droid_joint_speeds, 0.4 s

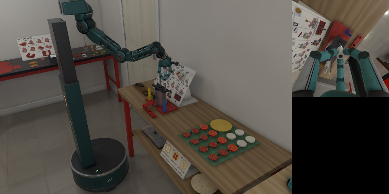R joints 51 48 65 29 -86 133, 478 -419 253, -2 -1 -100, -100 0 2, 15, tips 0 -16 152, 14 8 152, -12 7 152. Torso joints 782. Base. Camera -345 -1714 906, 40 79 -46, 88 -48 -5

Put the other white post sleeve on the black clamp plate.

[0.00, -0.02, -0.05, 0.00, 0.06, -0.03, 1.00, 0.000, 0.000, 0.000, 0.000, 0.000, 0.000, 0.000, 0.000, 0.000, 0.000, 0.000, 0.000, 0.000]
